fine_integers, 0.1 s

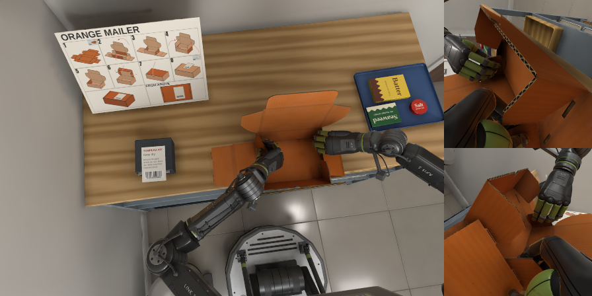R 525 -133 34, 42 11 -90, -7 99 9, 22, tips 12 31 122, 21 69 125, 4 68 125, -13 67 122, -28 68 109. L 525 77 43, 72 8 -69, -2 99 10, 0, tips 15 -40 124, 21 -53 126, 4 -50 124, -12 -46 119, -27 -48 109. Base. Camera 309 257 1026, 24 -4 -97, -13 -99 1
52520,-13347,3371,-705,27022,1371,2219,1162,3102,12232,2097,6866,12512,422,6776,12507,-1274,6662,12192,-2760,6784,10906,52520,7744,4309,284,23394,1289,0,1545,-3981,12364,2134,-5269,12599,426,-4984,12436,-1223,-4631,11906,-2706,-4781,10858,0,0,0

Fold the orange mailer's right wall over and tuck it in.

52610,-13417,2859,-639,27070,1103,239,1662,4701,11731,2097,5566,12212,422,6076,12307,-1274,6262,12092,-2762,6734,10901,52491,7667,3977,358,23461,1264,0,1561,-7822,10149,1752,-2258,10885,426,-4684,12336,-1117,-4175,11654,-2703,-4785,10857,-4,1,3
